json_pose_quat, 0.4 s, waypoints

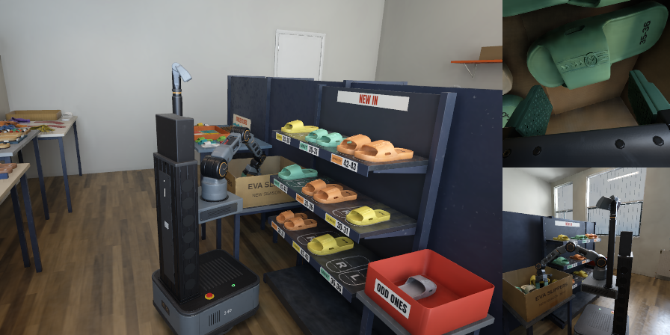R 523 288 665, -26 27 -92, -96 4 29, 92. Base. Camera -833 -1420 1375, 60 75 -27, 78 -62 3
{"arm": {"position": [0.523, 0.288, 0.665], "rotation": [0.004, 0.665, -0.721, -0.194], "gripper": 0.092}, "base": [0.000, 0.000, 0.000]}

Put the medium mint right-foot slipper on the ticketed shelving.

{"arm": {"position": [0.509, 0.299, 0.618], "rotation": [0.008, 0.665, -0.722, -0.193]}}
